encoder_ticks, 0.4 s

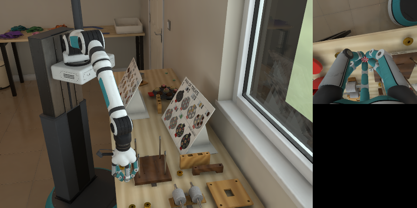R joints 37 69 64 0 47 -100, 592 -407 931, 0 0 -100, 46 89 0, 17, tips 0 -17 146, 16 -6 146, 10 13 146, -9 12 146, -16 -5 146. Torso joints 872. Base. Camera 1132 -1223 1773, -39 80 -46, 90 43 0
2474,2831,2777,2049,2580,906,17,0,-17,146,16,-6,146,10,13,146,-9,12,146,-16,-5,146,872,0,0,2048

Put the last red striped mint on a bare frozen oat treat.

2446,2643,2991,2049,2558,934,2,0,-12,144,9,-3,143,5,7,143,-5,7,143,-9,-3,143,872,0,0,2048
